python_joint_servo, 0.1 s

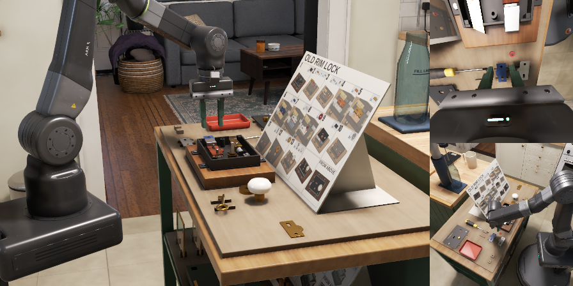R joints -2 27 93 0 60 117, 503 -48 85, 0 0 -100, -91 42 -1, 36. Torso joints 365. Base. Camera -429 -1302 542, 57 76 -31, 80 -61 -2
arm.servo_j([-0.039, 0.473, 1.620, -0.004, 1.044, 2.040])
arm.gripper.move(0.036)
torso.move(0.365)
base.move(0.000, 0.000, 0.000)

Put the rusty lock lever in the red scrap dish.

arm.servo_j([0.043, 0.409, 1.638, -0.004, 1.092, 1.959])
arm.gripper.move(0.033)
